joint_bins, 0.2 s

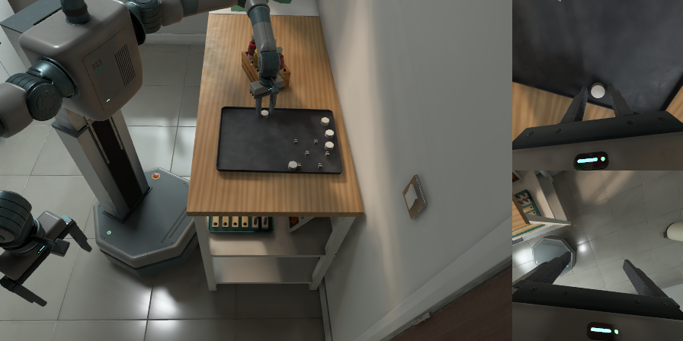R joints 6 102 5 113 105 -95 24, 415 -551 1150, 0 0 -100, 0 -100 0, 128. L joints 81 66 -101 118 -103 75 16, 488 377 882, 0 0 -100, -61 -79 0, 49. Torso joints 762. Base. Camera 903 -629 1941, -24 54 -80, 89 45 4

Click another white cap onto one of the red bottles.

128 128 128 128 128 128 128 255 129 128 127 128 128 127 128 97 128 128 128 128
